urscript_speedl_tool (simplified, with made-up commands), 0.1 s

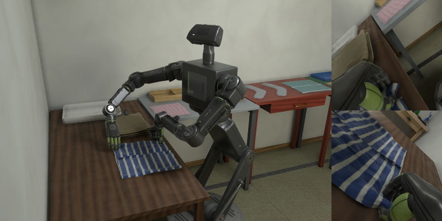R -305 884 1654, 0 100 -1, 33 -1 -94, 26, tips 15 27 123, 21 67 125, 4 69 124, -13 70 122, -28 72 109. L -51 884 1727, 0 100 1, 34 1 -94, 26, tips 15 -28 124, 21 -69 125, 4 -70 125, -13 -70 122, -28 -72 109. Base. Camera 899, 0 37 93, 100 1 0

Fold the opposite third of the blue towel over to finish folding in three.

right: speedl(in_tool([0.000, 0.000, 0.000, 0.00, 0.00, 0.00]), a=5)
right: rq_move(160)
right: set_thumb([-0.002, -0.016, 0.003])
right: set_index([0.000, 0.000, 0.000])
right: set_middle([0.000, 0.000, 0.000])
right: set_ring([0.000, 0.000, 0.000])
right: set_little([0.000, 0.000, 0.000])
left: speedl(in_tool([0.000, 0.000, 0.000, 0.00, 0.00, 0.00]), a=5)
left: rq_move(160)
left: set_thumb([0.000, 0.000, 0.000])
left: set_index([0.000, 0.000, 0.000])
left: set_middle([0.000, 0.000, 0.000])
left: set_ring([0.000, 0.000, 0.000])
left: set_little([0.000, 0.000, 0.000])
set_base([0.000, 0.000, 0.00])
